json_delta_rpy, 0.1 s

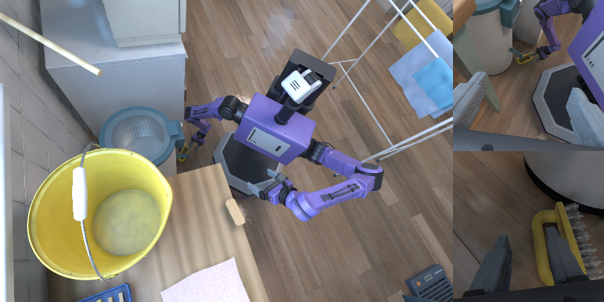R 109 -410 86, 80 -8 -59, 11 -95 29, 42. L 395 11 855, -35 -65 -67, -87 50 -3, 94. Camera 746 -135 1663, -44 -2 -90, -42 89 18

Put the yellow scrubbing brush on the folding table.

{}
